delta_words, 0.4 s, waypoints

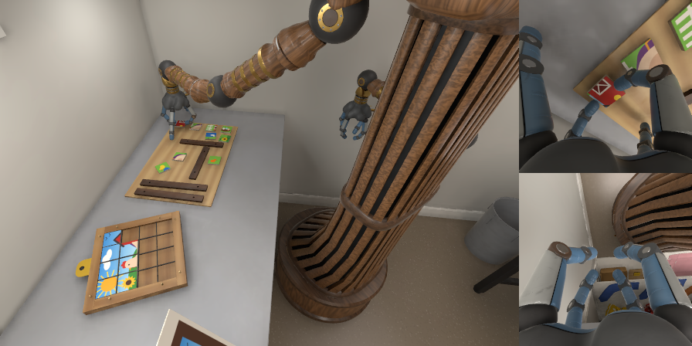R 477 762 1077, 0 100 0, -83 0 -55, 50, tips 0 -35 178, 35 0 179, 0 35 179, -35 0 179. L -399 761 1140, 0 100 0, 100 0 -9, 45, tips 0 33 164, 131 0 169, 0 -31 163, -134 0 167. Base. Camera 785, 1 70 71, 100 -2 0

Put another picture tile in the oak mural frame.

R right 0 close 1t500500500i500500500m500500500r500500500 L left 2 up 32 near 33 cw 4 close 3t500499499i503500498m500502499r499500499 B500500500
